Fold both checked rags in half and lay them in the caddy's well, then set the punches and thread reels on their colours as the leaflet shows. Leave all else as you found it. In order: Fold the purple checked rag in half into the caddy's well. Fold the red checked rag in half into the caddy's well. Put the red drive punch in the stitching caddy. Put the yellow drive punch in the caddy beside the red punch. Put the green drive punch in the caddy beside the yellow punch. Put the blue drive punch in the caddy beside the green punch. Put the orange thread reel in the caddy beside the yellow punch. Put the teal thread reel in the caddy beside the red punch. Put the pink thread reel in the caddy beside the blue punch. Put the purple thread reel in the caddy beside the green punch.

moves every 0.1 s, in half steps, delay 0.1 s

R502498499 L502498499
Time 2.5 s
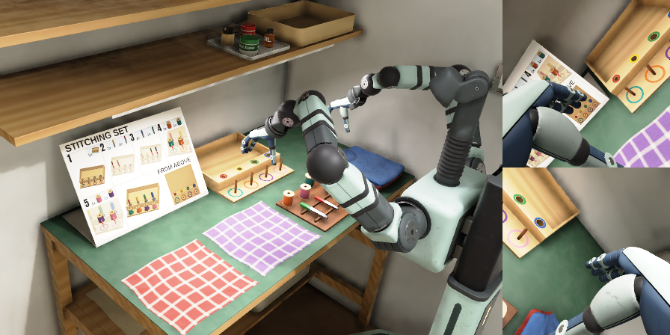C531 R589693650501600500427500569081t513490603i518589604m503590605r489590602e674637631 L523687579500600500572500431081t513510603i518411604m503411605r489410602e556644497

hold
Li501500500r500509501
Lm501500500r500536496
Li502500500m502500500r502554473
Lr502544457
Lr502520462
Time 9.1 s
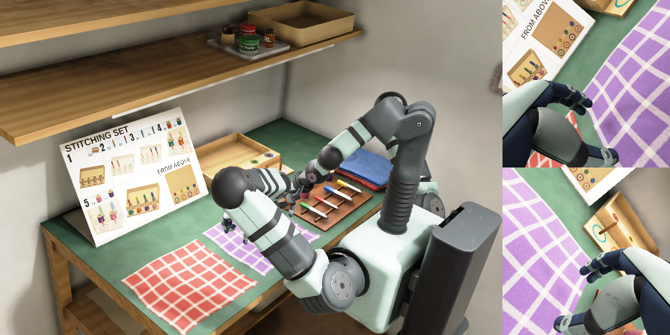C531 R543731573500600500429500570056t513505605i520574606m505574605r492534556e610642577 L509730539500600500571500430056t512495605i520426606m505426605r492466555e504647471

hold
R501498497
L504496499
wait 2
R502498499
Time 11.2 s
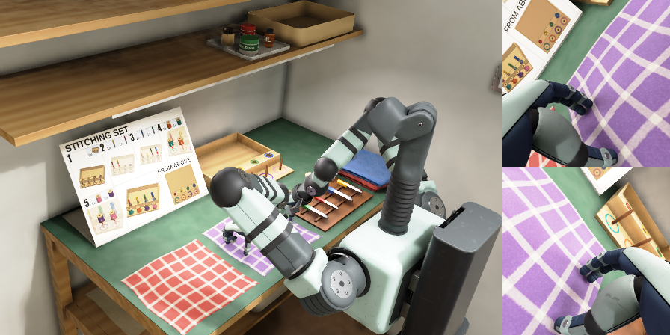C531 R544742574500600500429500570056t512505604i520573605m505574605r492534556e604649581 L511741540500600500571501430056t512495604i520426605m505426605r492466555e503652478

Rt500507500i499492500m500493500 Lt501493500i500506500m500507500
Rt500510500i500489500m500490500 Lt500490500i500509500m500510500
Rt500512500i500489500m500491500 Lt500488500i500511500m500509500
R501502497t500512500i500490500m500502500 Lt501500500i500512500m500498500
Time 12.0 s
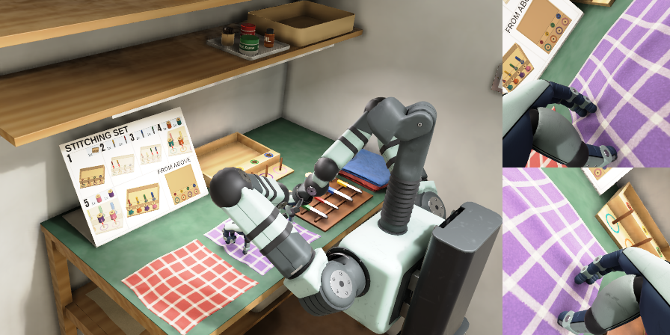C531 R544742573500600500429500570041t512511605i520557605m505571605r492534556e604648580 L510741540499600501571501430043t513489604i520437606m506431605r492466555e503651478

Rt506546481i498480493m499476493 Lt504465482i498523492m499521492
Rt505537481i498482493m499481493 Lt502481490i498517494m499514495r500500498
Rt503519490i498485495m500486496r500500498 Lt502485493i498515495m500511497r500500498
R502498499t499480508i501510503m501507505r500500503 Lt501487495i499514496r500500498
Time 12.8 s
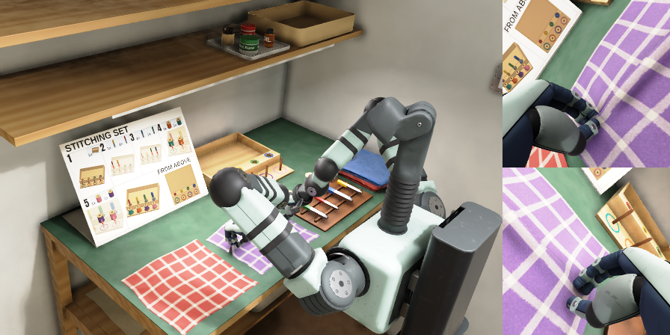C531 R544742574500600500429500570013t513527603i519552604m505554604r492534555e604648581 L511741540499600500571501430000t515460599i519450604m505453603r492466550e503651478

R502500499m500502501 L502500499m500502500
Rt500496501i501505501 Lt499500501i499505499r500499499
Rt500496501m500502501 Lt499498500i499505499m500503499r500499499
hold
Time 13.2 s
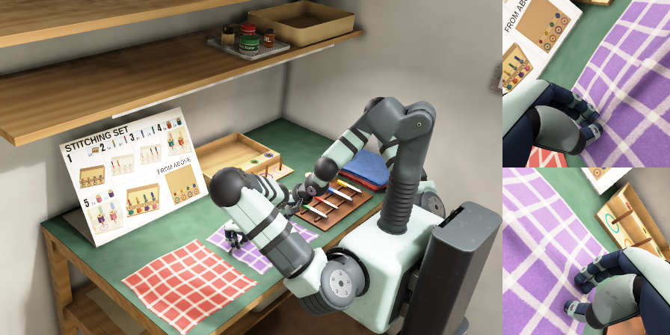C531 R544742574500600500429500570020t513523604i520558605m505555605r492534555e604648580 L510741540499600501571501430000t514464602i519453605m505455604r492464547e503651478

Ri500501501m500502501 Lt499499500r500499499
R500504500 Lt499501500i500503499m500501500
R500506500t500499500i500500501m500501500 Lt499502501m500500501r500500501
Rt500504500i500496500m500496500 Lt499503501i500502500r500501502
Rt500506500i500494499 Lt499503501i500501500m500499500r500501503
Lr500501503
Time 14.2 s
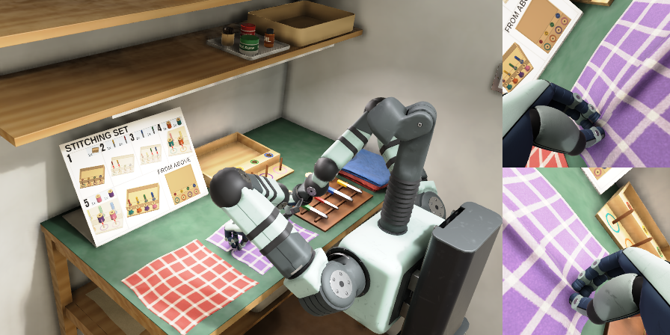C531 R544742574500600500429500570000t513534602i519546603m505546603r492534554e604648581 L510741540499600501571501430002t513469604i520454605m505455604r492466552e503651478

Rt503521490i499490496m499492496 Lt500501500
Rt502515493i499492497m498494497r500500498 Li500501500
Rt501510497i499494499m500496499r500500498
R501504497t500505499i499497500m500498500r500500498
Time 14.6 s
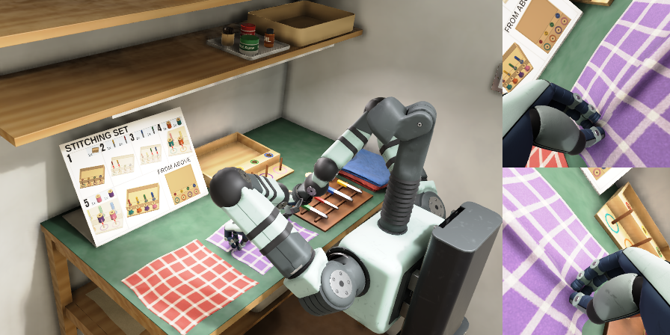C531 R544742574499600500429499570000t513534602i520546604m505546603r492534552e604648581 L511741540499600500571501430002t513469604i520454605m505455605r492466553e503651478

Rt500502500i499499500m500499501r500500498 Lr500501501
R501502497t500501500i500499500r500501498 L504500499
Rt500504499i500498500m500499500 Lt500498500i500502500m500502500
Rt501509497i499496499m500497499 Lt501494498i499504499m500504498r500500499
Ri499496499m500496499r500501499 Lt501489496i499506498m500506497r500500498
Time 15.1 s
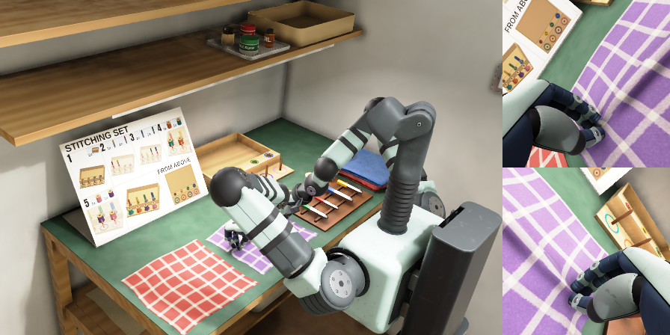C531 R544742574499600500429499570000t513533603i519545605m505546604r492535549e604648580 L511741540499600500571501430001t513468604i520455605m505455605r492466554e503651478

R503502497i499495498 Lt501489496i499506497
R503500497r500501499 Lr500500498
R501496497t501510496m500496498r500501499 L501494497r500500498
R501488497 L501484497r500500498
R501472497 L502470499r500500498
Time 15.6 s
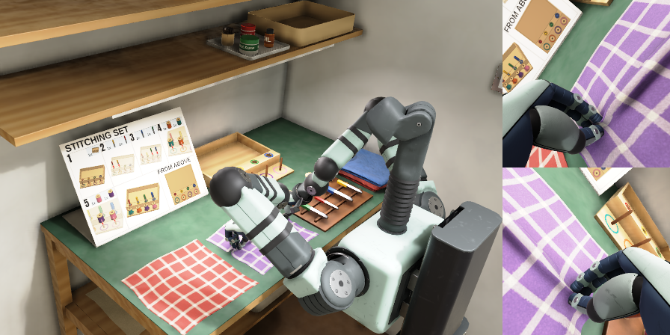C531 R544741574500600500429500570000t513533603i519544605m505545604r491536548e604648580 L511741540500600500571500430000t513466603i520456605m505457604r492466551e503651477

R503458497 L504458499r500500498
R503452497 L504452499r500499498
R501458497 L502458499r500499498
R500476500 L500476500
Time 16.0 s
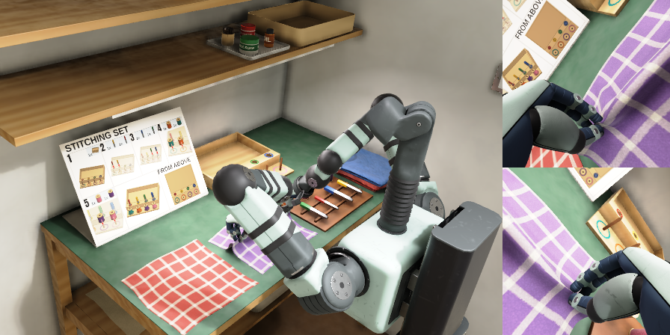C531 R544733573500600500429500570000t513533603i519544605m505545604r491536547e609644578 L511733540500600500571501430000t513466603i520456605m505457604r492466549e505647473

Lr500499499
hold
L502500499r500499499
hold
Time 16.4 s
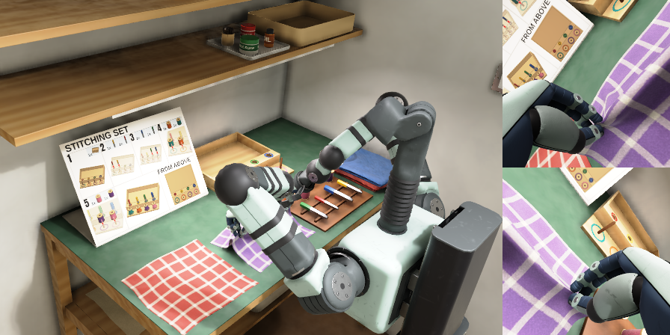C531 R544731574500600500429500570000t513533603i519544605m505545604r491536547e611642578 L511730540500600500571501430000t513466603i520456605m505457604r492465547e506645472

hold
hold
R500484500503500503500 L500484500503500503500
R498464501507500506500 L497462503506500504500
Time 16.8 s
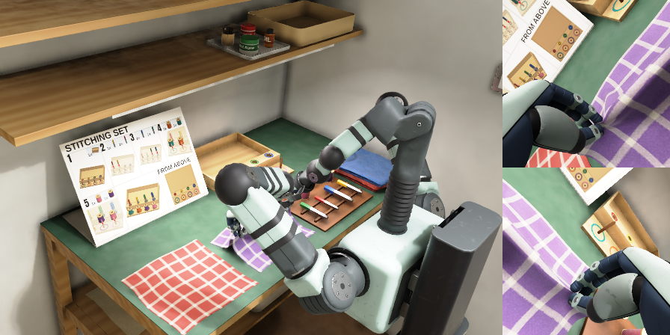C531 R544731574500600500429500570000t513533603i519544605m505545604r491536547e611642578 L511730540499600500571501430000t513466603i520456605m505457604r492464547e506645472

R497438503510500509500 L495436504510500509500
R493418509513500512500 L490420508514500514500e516476470
R487412516515500518500 L484416515515500518500e515480473
R480414521519500521500 L477416519518498519500e517482476
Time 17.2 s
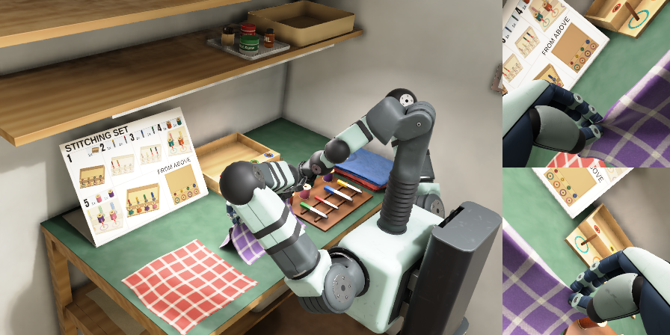C531 R542718575493600507429490570000t513533603i519544605m505545604r491536547e616638574 L509718541493599508571510430000t513466603i520456605m505457604r492464547e509641467

R475418525521500520500t501510497 L473418523521500520500e516484481
R476424526521500520500 L473422523521500520500e511486485
R482440520517500517500 L479440519517500517500e508492493
R488460513511500511500 L486460514511500513500
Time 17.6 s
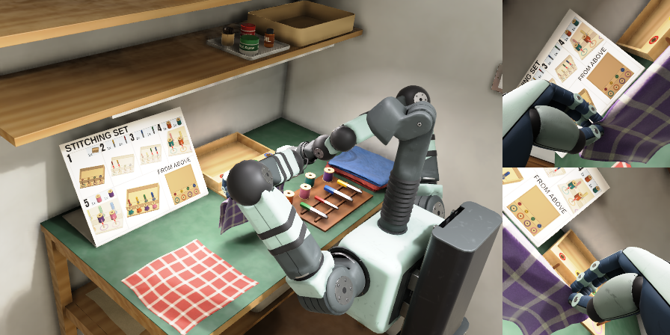C531 R536700581478595521432470567000t513533603i519545605m505546604r491536547e622634570 L503700547479595522568530433000t513466603i520456605m505457604r492464547e512637462

R494478507507500506500 L494480507
hold
hold
hold
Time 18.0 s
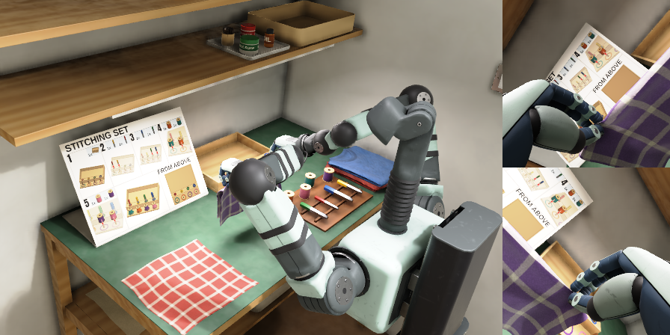C531 R534695583473593527434462565000t513533604i519545605m505546605r491536547e623633569 L501695549473593526566537435000t513466603i520456605m505457604r492464547e513636461

hold
hold
R503500497
hold
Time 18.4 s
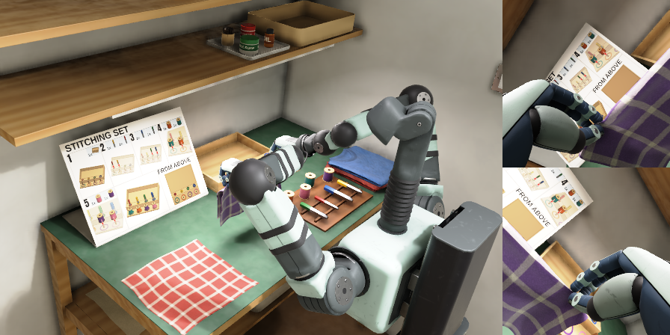C531 R534695583473593527434462565000t513533604i519545605m505546605r491536547e623633569 L501695549473593526566537435000t513466603i520456605m505457604r492464547e513636461

hold
R502500499
hold
hold
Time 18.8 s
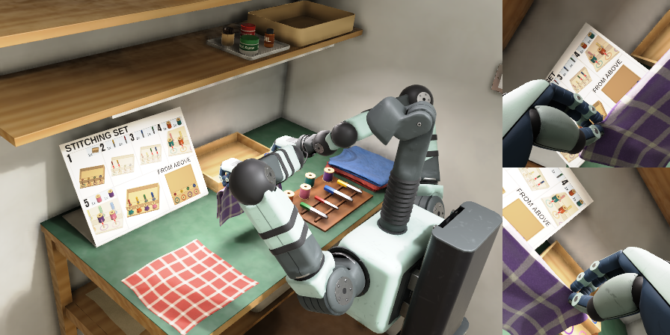C531 R535695583473593527434462565000t513533604i519545605m505546605r491536547e623633569 L501695549473593526566537435000t513466603i520456605m505457604r492464547e513636461

hold
hold
hold
hold
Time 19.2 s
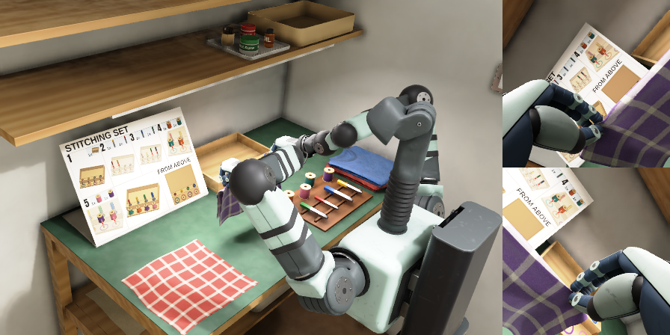C531 R535695583473593527434462565000t513533604i519545605m505546605r491536547e623633569 L501695549473593526566537435000t513466603i520456605m505457604r492464547e513636461

hold
hold
B503495498
B509484495
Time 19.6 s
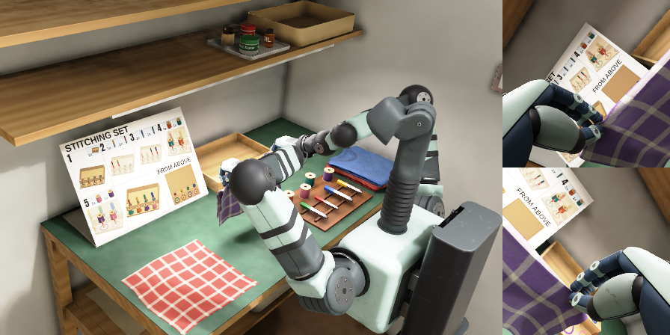C531 R535695583473593527434462565000t513533604i519545605m505546605r491536547e623633569 L501695549473593526566537435000t513466603i520456605m505457604r492464547e513636461

B517471491
B523460488
B527453486
L503498503 B528450485
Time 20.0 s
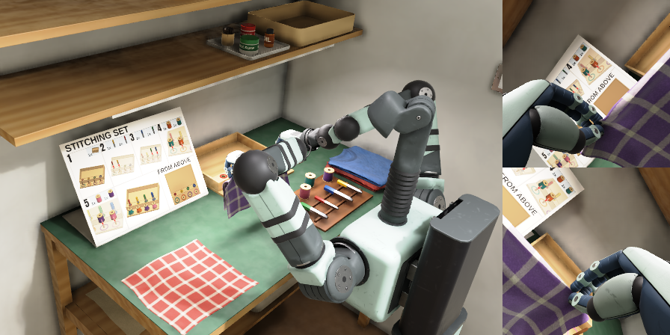C531 R540695597474593528436462566000t513533604i519545605m505546605r491536547e628633582 L505695564474593527564537433000t513466603i520456605m505457604r492464547e516636477

B528451485
B525457487
B519467489
B512478493
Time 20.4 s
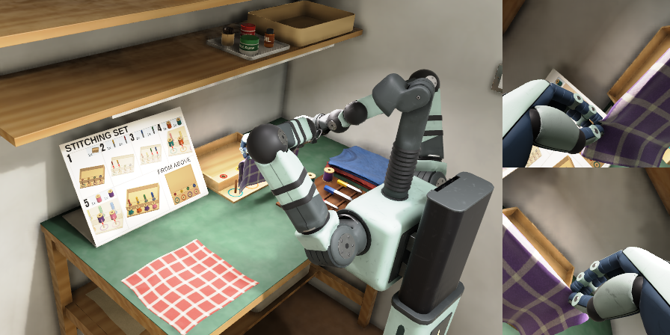C531 R552695624475593528438462569000t513533604i519545605m505546605r491536547e639633603 L516695592475593528561537430000t513466603i520456605m505457604r492464547e522636503

hold
hold
hold
hold
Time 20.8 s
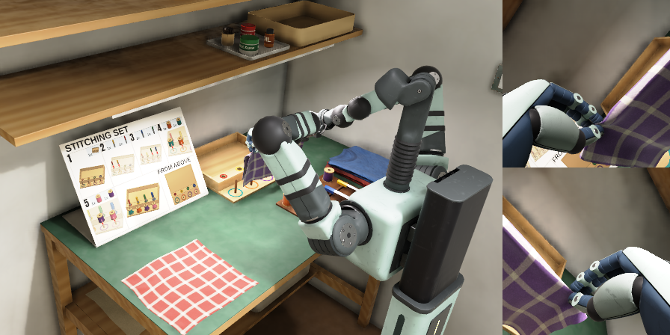C531 R555695630475593529439462570000t513533604i519545605m505546605r491536547e642633609 L519694599476593528561537430000t513466603i520456605m505457604r492464547e524636510

R503502507
hold
hold
hold
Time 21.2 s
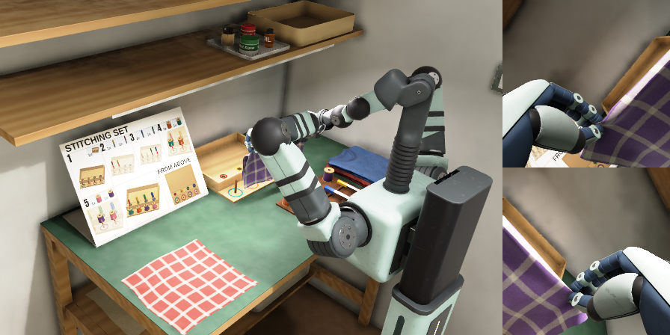C531 R555695630475593528439462570000t513533604i519545605m505546605r491536547e642633609 L518695599476593528561537430000t513466603i520456605m505457604r492464547e524636510

hold
hold
hold
hold
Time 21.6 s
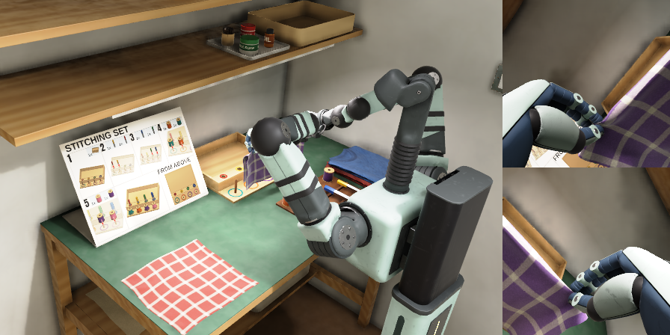C531 R555695630475593529439462570000t513533604i519545605m505546605r491536547e642633609 L518694599476593528561537430000t513466603i520456605m505457604r492464547e524636510

R485500516 L486500513
R468500535503498501500 L471500532501498502500
R448500558504496503500t501510496 L452502552504496503500
R435500573503494505500 L439500567504494505500
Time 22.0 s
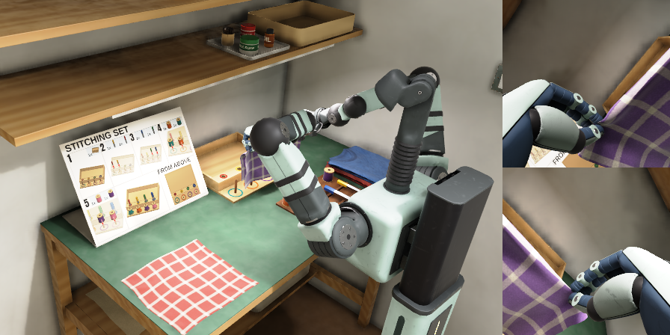C531 R551695634475592529439462569000t513533604i519545605m505546605r491536547e639634611 L515694602475593528561538430000t513466603i520456605m505457604r492464547e523637512

R429498579504494505500 L435500571504494505500
R429498579504494505500 L435500571504496505500
R429498579505494506500 L434498570507496505500
R428498577505494506500 L434498570507496505500e494536556
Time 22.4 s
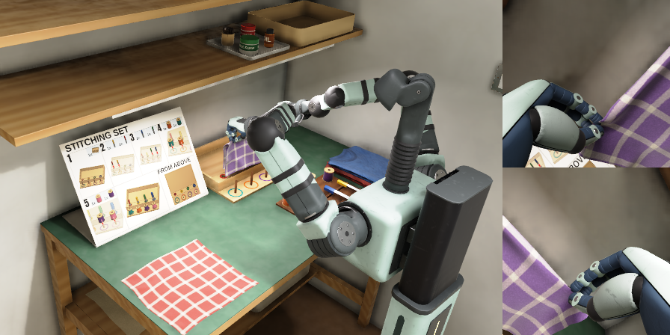C531 R536696651472591530437459566000t513533603i519545605m505546605r491536547e631641617 L501695618471591530563541434000t513466603i520456605m505457604r492464547e521642523

R428500577505496506500 L434500570504496505500e496542562
R430502576505496506500 L435506569504496505500
R429508574507496505500 L435510569507496505500
R432514571507496505500 L436516566507498505500
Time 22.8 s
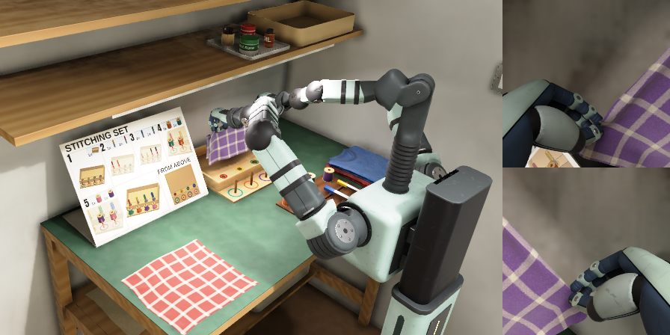C531 R520696668467589532437455563000t513533603i519545605m505546605r491536547e618650620 L486696634468589532563545437000t513466603i520456605m505457604r492464547e521650535

R434522565505498506500 L435522563507498505500
R437530563505500506500 L436530560505498506500
R450538548 L449538547
R466546532500498500500 L466546532500500500500
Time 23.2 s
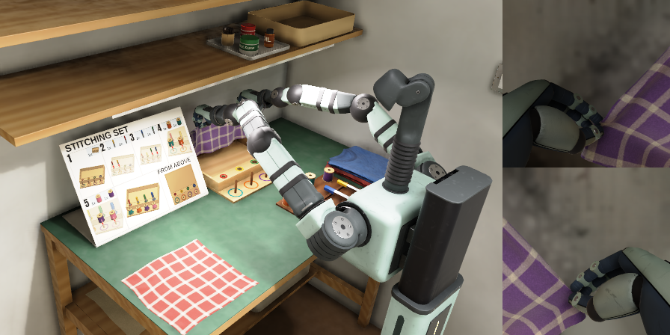C531 R505702683464587534438450560000t513533603i519545605m505546605r491536547e601665620 L471701649464587534563550440000t513466603i520456605m505457604r492464547e524663550

R489550505496498495500 L490552507496500495500
R513556485491500491500 L514558487491500491500
R531552472490502489500e519478511 L530554470489500487500
R540548463489500487500 L538548464489500487500
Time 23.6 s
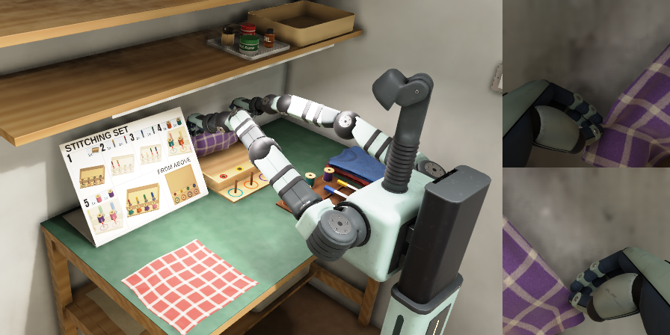C531 R501713686467589531435455562000t513533603i519545605m505546605r491536547e594677618 L468713652467589531565545439000t513466603i520456605m505457604r492464547e525673555

R544544461488500488500 L540544459489500487500
R542544462488500488500 L541544460489500487500
R540546463488500488500 L537546462488500488500
R536546465488500488500 L536544465488500488500
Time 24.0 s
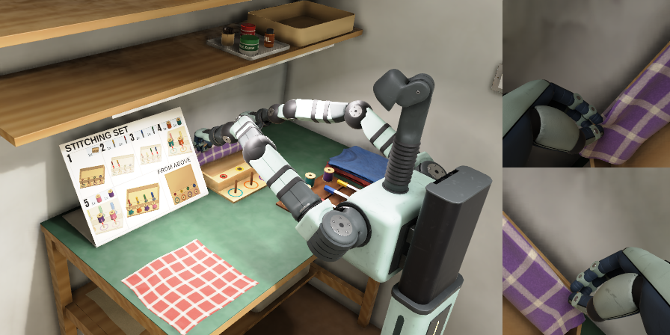C531 R510724678475594524432466565000t513533603i519545605m505546604r491536547e601668621 L477724644476594524568534435000t513466603i520456605m505457604r492464547e520669550

R534546468489500487500 L535546467489500487500e485508492
R532546469490500489500 L532546469490500489500e485514492
R525538474492500493500 L523538473492500493500
R518526482495500494500 L518526482493500495500
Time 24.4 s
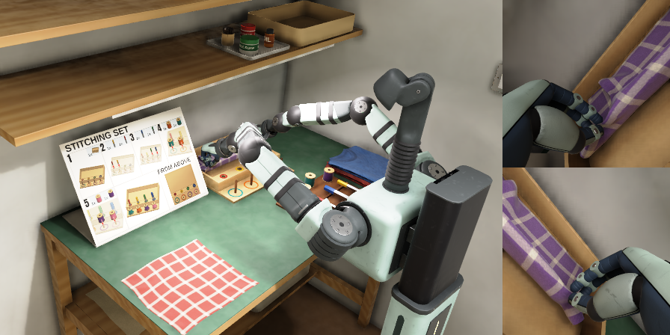C531 R517734671484597516430477567000t513533603i519545605m505546604r491536547e605666623 L484734637484597516571523433000t513466603i520456605m505457604r492464547e517669547

R511512490 L510512489
hold
hold
L502498499
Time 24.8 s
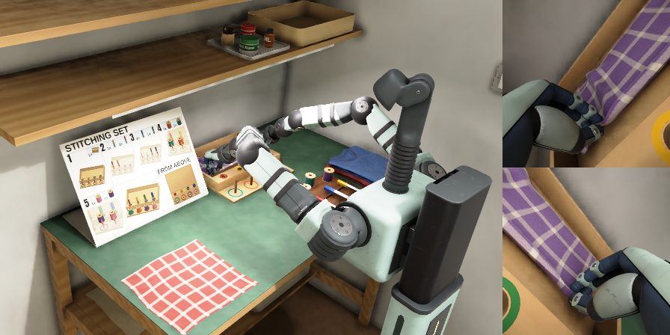C531 R520738669486598513429481568000t513533603i519545605m505546604r491536547e605666624 L487738634486598513571519432000t513466603i520456605m505457604r492464547e517669546

hold
hold
Lt501491497i499505499r500500501
L501498497t500495498i499502499m500501499r500501503
Rt500509497 Lt499502500i500497500m500496500r500502507
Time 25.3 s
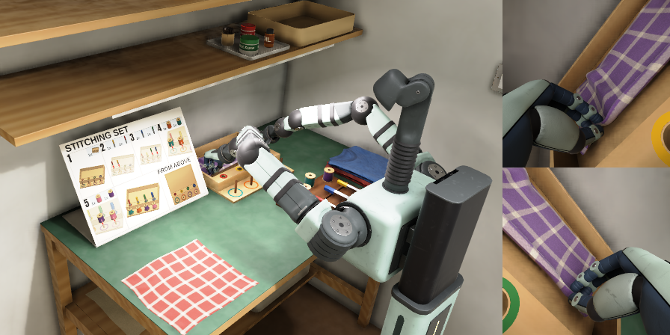C531 R520738669486598513429481568000t513533603i519545605m505546604r491536547e605666624 L487738634486598513571519432000t513466603i520456605m505457604r492464547e517669546

R502496499t500504499i500499500m500499500r500499503 L501496497t499504501i500495500m500494501r500502507
Rt499497500i500504500m500503500r500499504 Lt499505501i500495501m500494501
R501494497t499493501i500507501m500506501r500497506 L502496499t500506501i500494501m500494501r500500503
Rt499494501i500505500m500505501r500498506 L502494499i500496500m500497500
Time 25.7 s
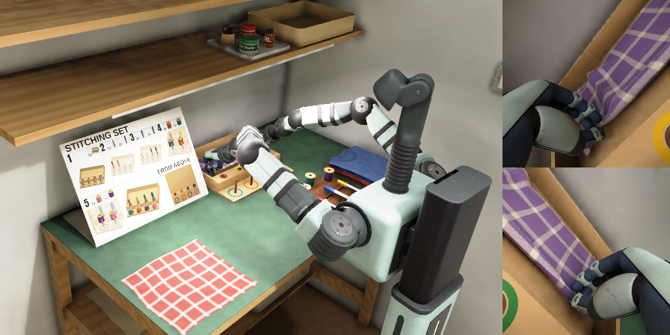C531 R520738669486598513429481568002t513532604i519546605m505547604r492535550e605666624 L487737634486598513571519432007t512470604i520451605m505450605r492467555e517669546

R503496496t500493501i501506501m500506501r500499504 Lt500505500i500495500m500496500
R506492495t500497500i500503500m500502500 L505490493t500502500i500498500m500499500
R513482489t500496500i500504500m500504500 L512482488t500503500i500497500m500497500
R518466482t500499500i500502500m500501500 L518468482
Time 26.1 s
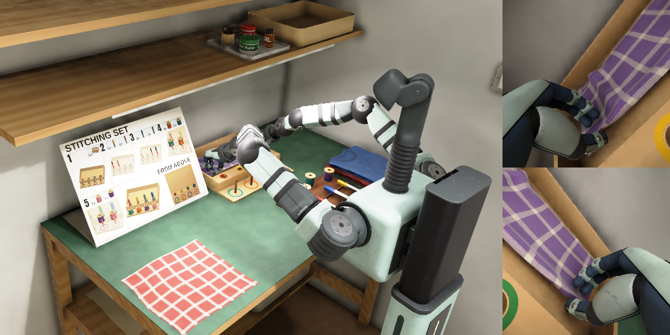C531 R520737668486598513429481568015t512525604i520553606m505553605r492534555e606665624 L487736634486598513571519432016t513475604i520446605m505447605r492466556e517668546

R521450479t500496500i500504500m500505500 L521450479t500506500i500495500m500494500
R525438474t500493500i500507500m500507500 L524436475t500508500i500492500m500492500
R533430466497502499500t500490500i500510500m500510500 L529430468499500498500t500510500i500490500m500490500
R539440452496502497500t500489500i500511500m500511500 L541442456496502495500t500511500i500489500m500489500
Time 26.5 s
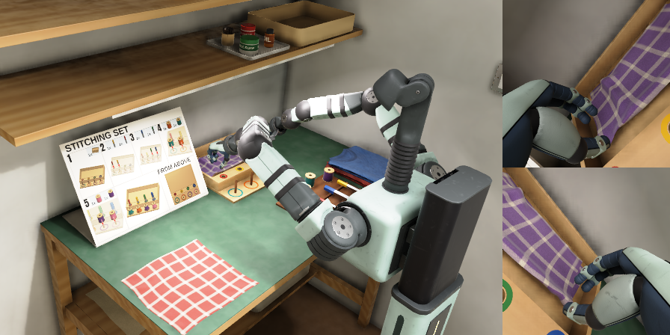C531 R525726664486598513429481568026t512520604i520559605m505559605r492534555e612657622 L492725629486598513571519432029t512481604i520440605m505440605r492466556e517661541

R553464435493502495500t500488500i500511500m500511500e542458491 L550464438495504494500t500512500i500489500m500489500
R562486421492504493500t500490500i500509500m500509500e543464493 L558484427492504493500t500509500i500492500m500492500
R566492420492504493500 L561492424492504493500
R567494419491504491500 L563496423492504493500e489482454
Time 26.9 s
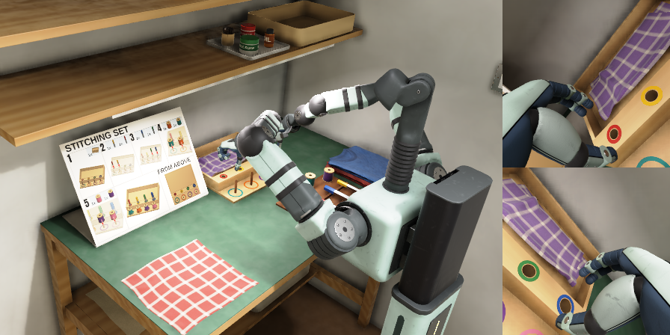C531 R537719649490599509430486570052t512507605i520572606m506572605r492534555e621647619 L503718616491599509570513430053t512493605i520428605m505428605r492466556e516652532

R567494417491504491500 L561496424492504493500
R567496417491506491500 L561494424491504491500
R567496417491506491500 L563494423491504491500
R560496427494504492500 L556496431492504493500
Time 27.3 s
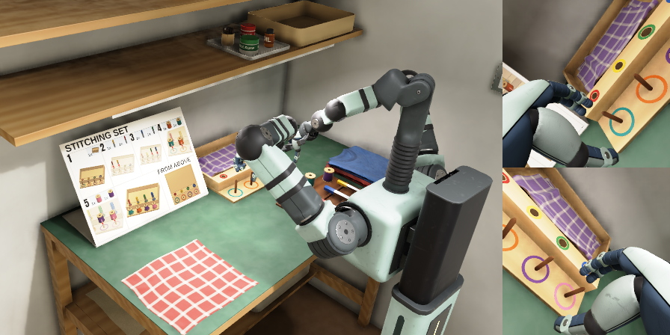C531 R552718631496600503432495573055t512505605i520573606m506573605r492534555e630639615 L516717599497600504568505427055t512495605i520427605m505427605r492466556e515647521

R546496444495502494500 L543496446493504495500
R529498464496502495500 L528498466
R515500484 L513498485
R505500496
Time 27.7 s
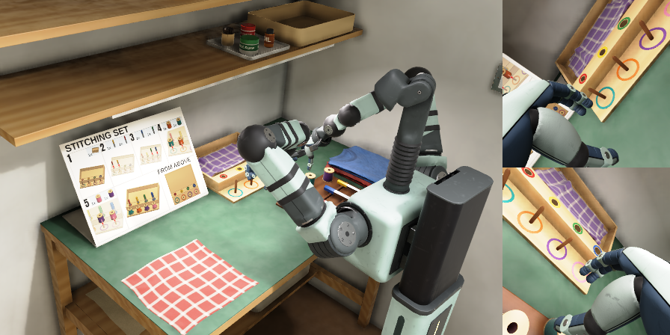C531 R560717621500600500433500575055t512505605i520573606m506573605r492534555e635635610 L524717589500600501567501426055t512495605i520427605m505427605r492466556e516644515

L500500500
hold
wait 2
R501498497
hold
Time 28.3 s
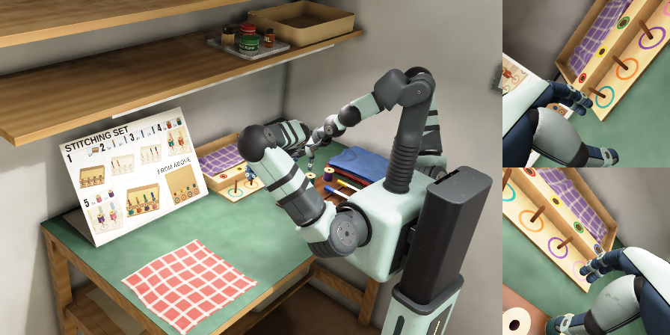C531 R560717621500600500433500575055t512505605i520573606m506573605r492534555e636634610 L524717589500600500567500426055t512495605i520427605m505427605r492466556e516643514

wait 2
R500498500 B500502500
B498507501
R501498497 B496516502
B493525503
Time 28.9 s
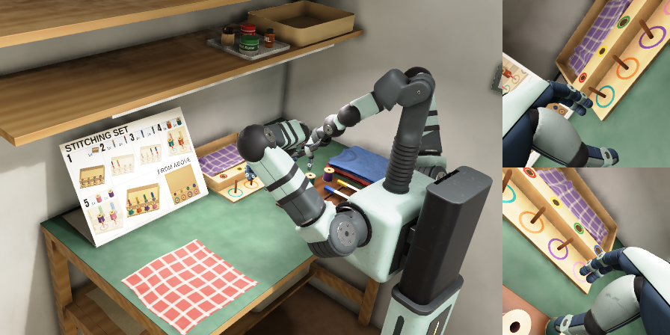C531 R560717620500600500433500575055t512505605i520573606m506573605r492534555e635634609 L524717588500600500567500426055t512495605i520427605m505427605r492466556e515643513

B491533503
B489540504
B488548505
B486554506
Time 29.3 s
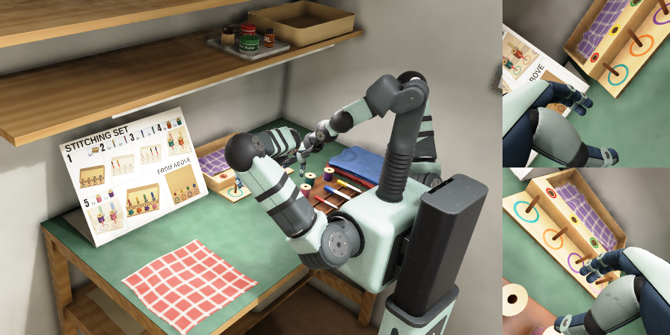C531 R551717607500600500433500574055t512505605i520573606m506573605r492534555e626634597 L515717575500600500568500426055t512495605i520427605m505427605r492466556e508643500

B485559507
B484562507
B483565507
B482566507
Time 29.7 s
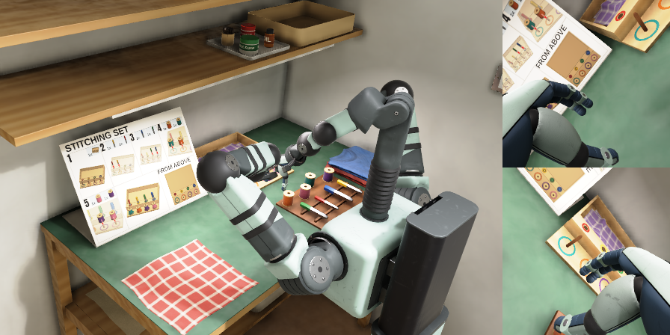C531 R535717584500600500431500573055t512505605i520573606m506573605r492534555e610634576 L500717551500600500569500428055t512495605i520427605m505427605r492466556e494643476

B482567507
B482566508
B483564508
B484561507
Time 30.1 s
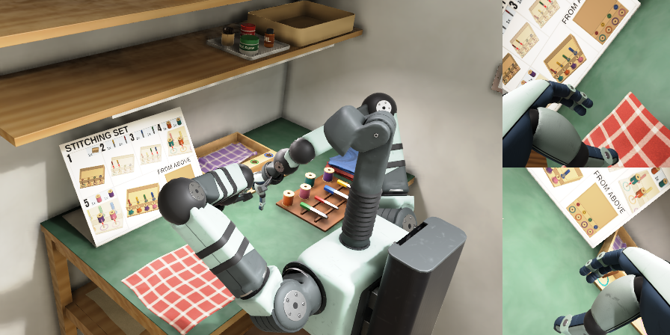C531 R517716557500600500430500571055t512505605i520573606m506573605r492534555e593634550 L482717523500600500571500429055t512495605i520427605m505427605r492466556e478643448

B485556506
B487551505
B488545505
B490538504
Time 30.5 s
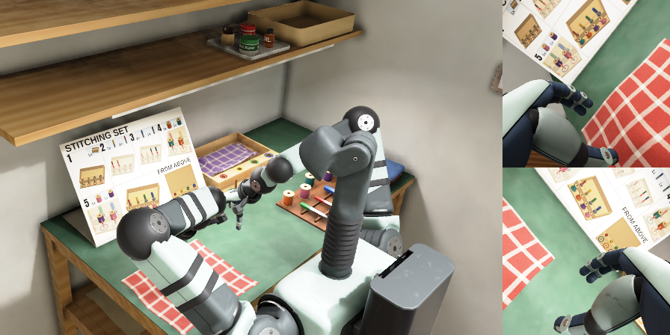C531 R502716533500600500428500570055t512505605i520573606m506573605r492534555e578634528 L468717498500600500572500431055t512495605i520427605m505427605r492466556e465643424

B492531503
B495522502
B497514502
hold
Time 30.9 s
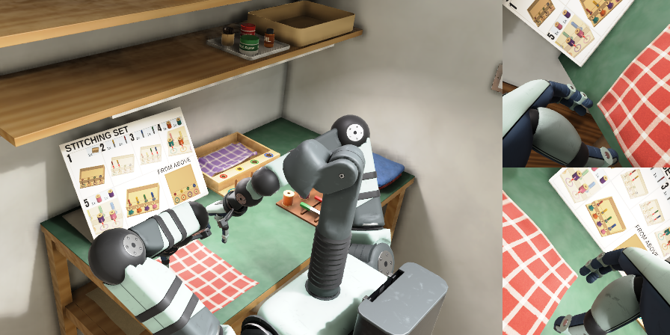C531 R493716520500600500428500569055t512505605i520573606m506573605r492534555e570634516 L460717485500600500573500431055t512495605i520427605m505427605r492466556e458643411

hold
R504502500 L504500500 B500500500
R504512500 L504512500
R504528499 L504528500
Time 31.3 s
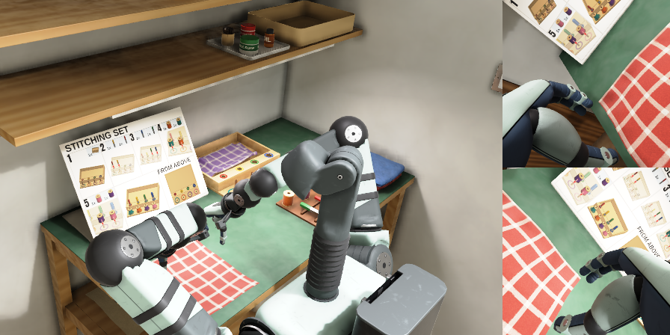C531 R493717519500600500427500569055t512505605i520573606m506573605r492534555e569634515 L460717484500600500573500431055t512495605i520427605m505427605r492466556e458643409

R508552503500502500500 L508550503500502500500
R512568508 L512566508
R511572506500502500500 L514572508500502500500
R510568505 L513566506500502500500
